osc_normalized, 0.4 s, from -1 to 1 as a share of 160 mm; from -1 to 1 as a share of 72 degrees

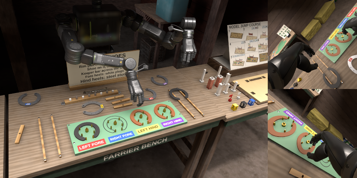R 543 75 97, 2 0 -100, 100 5 2, 34, tips 15 22 124, 24 72 126, 7 71 125, -10 40 66, -21 39 59. L 521 363 303, 0 0 -100, -94 34 0, 34, tips 15 -22 125, 23 -71 125, 7 -72 126, -10 -40 66, -21 -39 60. Base. Camera 1434 -409 920, -72 37 -59, 40 91 7

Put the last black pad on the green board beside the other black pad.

[-0.003, -0.020, 0.003, 0.003, 0.000, 0.000, 0.29, 0.000, 0.000, 0.000, 0.000, 0.000, 0.000, 0.000, 0.000, 0.000, 0.000, 0.000, 0.000, 0.000, 0.000, 0.000, -0.004, -0.023, 0.009, 0.000, 0.000, 0.000, 0.29, 0.000, 0.000, 0.000, 0.000, 0.000, 0.000, 0.000, 0.000, 0.000, 0.000, 0.000, 0.000, 0.000, 0.000, 0.000, 0.012, 0.102, 0.000]
